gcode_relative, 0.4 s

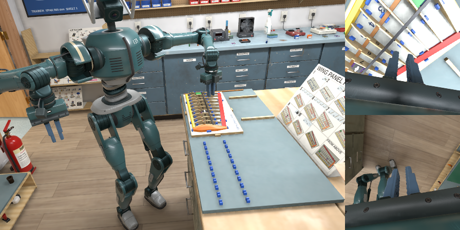R 340 -442 195, 1 0 -100, -16 -99 -1, 14. L 360 337 86, 0 0 -100, 16 99 0, 17. Base. Camera 1118 -589 637, -66 56 -49, 67 74 -6

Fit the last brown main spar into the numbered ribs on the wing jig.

T2 G91 G1 X-22.0 Y41.4 Z-0.8 A-0.1 B-0.2 C15.6 S16.8
